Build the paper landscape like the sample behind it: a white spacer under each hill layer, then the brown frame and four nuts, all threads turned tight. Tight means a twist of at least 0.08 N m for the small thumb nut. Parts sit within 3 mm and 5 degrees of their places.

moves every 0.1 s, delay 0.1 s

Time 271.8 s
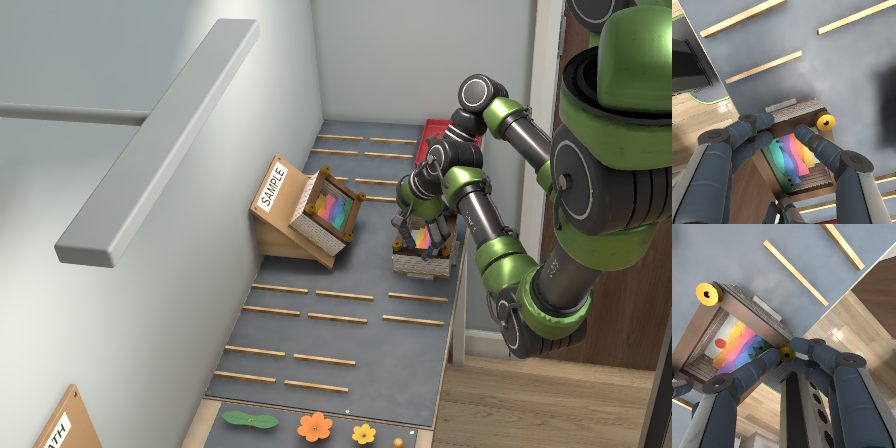C539 R533760580500600499586500552008t500488645i512515646m488510646e594719518 L515760552500600501421499561022t500520645i512481647m488481646e551713458

R500499500501526500500i500493498m500494498 Lm500502501
R501499499500521501500t500511495i500493497m500492497
R501500499500495500500i500493497m500490496 L500500499500500500500
Rt500511495
L500500500
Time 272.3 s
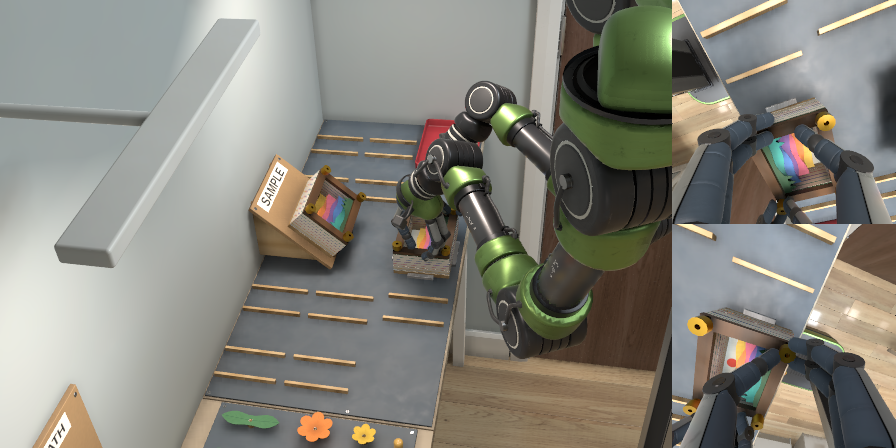C539 R533760580500600500597500524007t500488644i512513646m488511646e597718514 L515760552500600501421499561022t500520646i512481647m488482647e551713458

hold
Lm500500499
R500499499500501500500t500508496i500494498m500492497 L501501499m500499500
R500499500500507500500 L502504498
R500499500500513500500 L502505497499500500500m500499500
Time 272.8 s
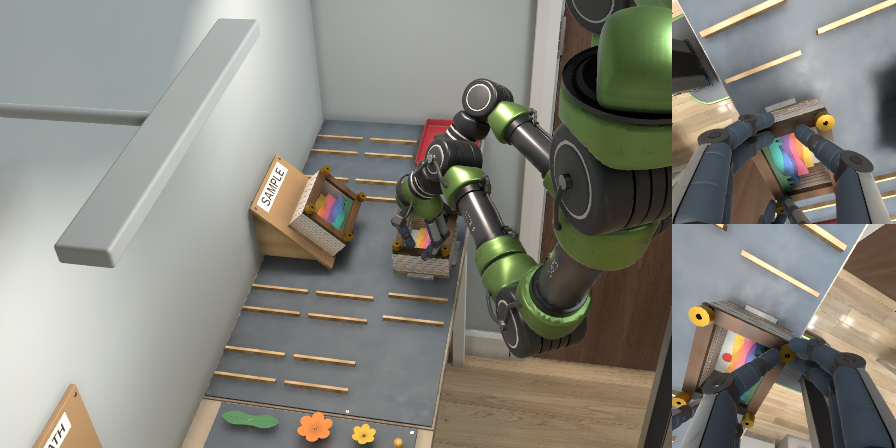C539 R533760580500600500595500532007t500488644i512514646m488511646e596718515 L515760552500600501421499561022t500520646i512481647m488482647e551713458

R500499500500517501500 L503506496
R500499499500518501500t500509497 L502505497
R500499499500518500500t500511496i500493498m500490496
R500499499501518500500t500512495i500492497m500488495 Lm500498501
R500499499501519500500t500513494i500491497m500487495 Lm500497501
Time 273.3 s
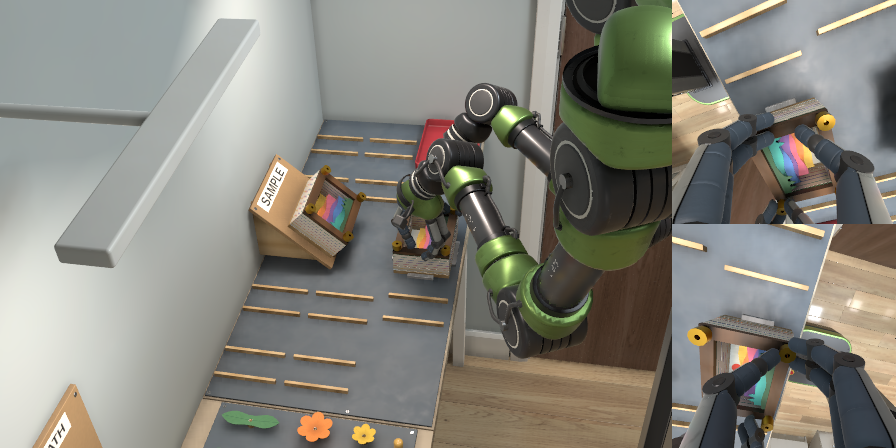C539 R533760581500600499600500507004t500490644i512512646m488510646e599717512 L515761552499600501421499561022t500520645i512481647m488482646e551713458

R501499500501517500500t500508497i500493497m500494498
R501499500500511500500t500507497m500496499
Rt500509496i500492497m500494498 Lm500497501
Rt500512494i500491496m500492496
Ri500490496 Lm500496501
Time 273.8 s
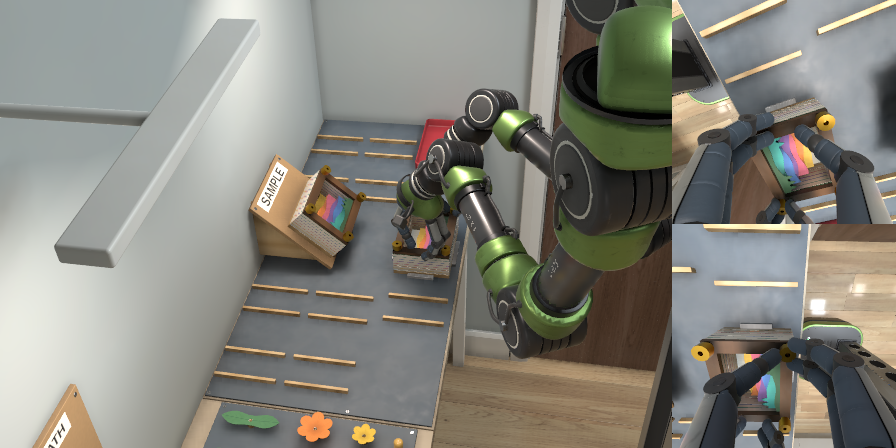C539 R533760581500600500599500489005t500489644i512513646m488509646e601716510 L515760552499600501421499561022t500520645i512481647m488482646e551713458

hold
R501500499500502500500m500492497 Lm500496502
R501500499500507500500
R501500500500513500500 Lm500496502
R501500500500516500500 Lm500495502
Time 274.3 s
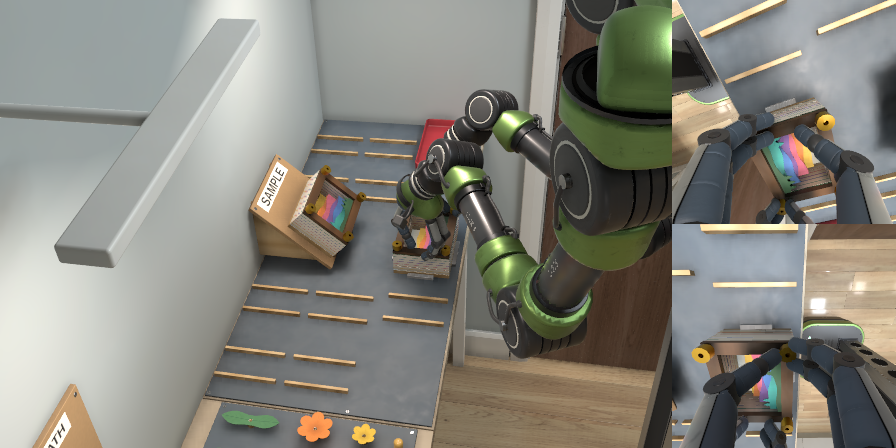C539 R533760581500600500599500484005t500489644i512513646m488509646e602716510 L515760552499600501421499561022t500520645i512481647m488482646e551713458

R501499500500515501500 Lt500500501
R501499499500510501500
hold
Ri500490496m500490496 Lm500495502
Lm500494502
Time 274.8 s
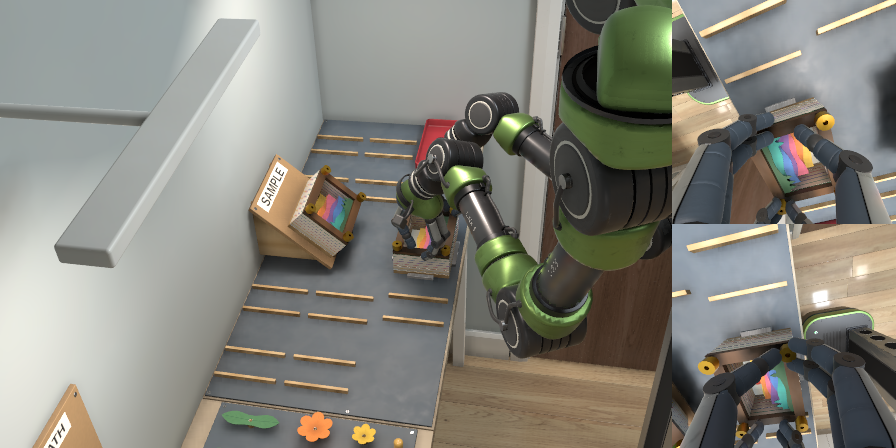C539 R533760581500600499595500469005t500489644i512513646m488509646e604716509 L515760553499600501421499561021t500519646i512481647m488482646e551713458

hold
Rt500512495m500491496
Rt500506497i500495498m500496498 Lt500501501
Rt500496500i500502500m500505500
Rt500491502i500506501m500509501
Rt500491502i500506501m500510501 Lt500502500
Ri500506501m500510502 Lm500494502
Rt500497500i500503500
Ri500501500m500501500 Lm500493502
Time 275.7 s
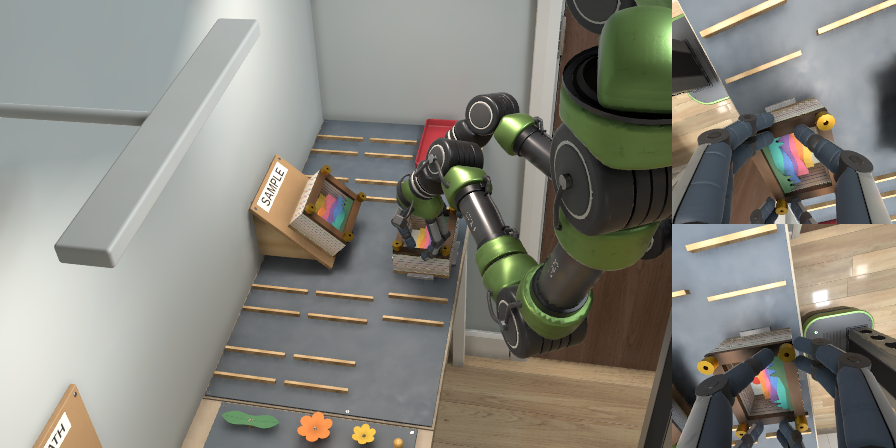C539 R533760581500600499595500468023t500480646i512519647m488519647e604716509 L515760552499600501421499561022t500520645i512481647m488482646e551713458

R500498500t500501500i500499500
R500493500t500501500
R499487500500498500500
R493484500501491500500m500499500 Lm500492502
R486485501501481500500
R477491503500466500500
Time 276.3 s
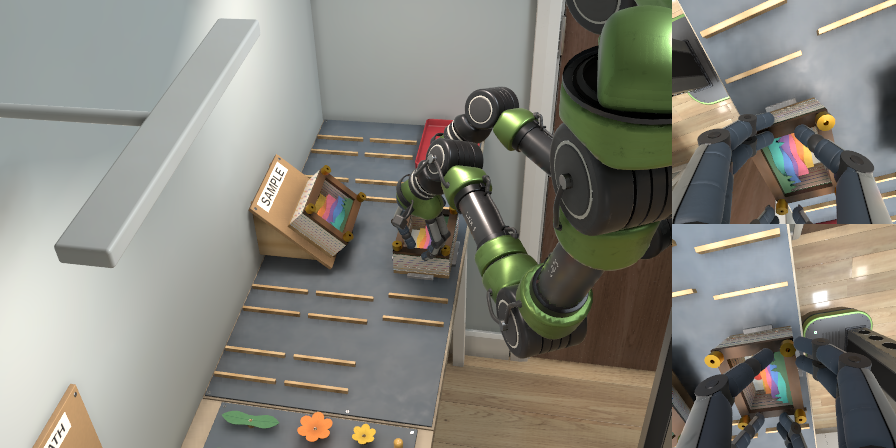C539 R532757581500600500596500472023t500480646i512519647m488520647e603716510 L515760552499600501421499561022t500520645i512481647m488482646e551713458

R471497504500455500500
R467500505500449500500
R466500505500448500500
R468500505500450500500
R472499504499456501500 Lm500493503
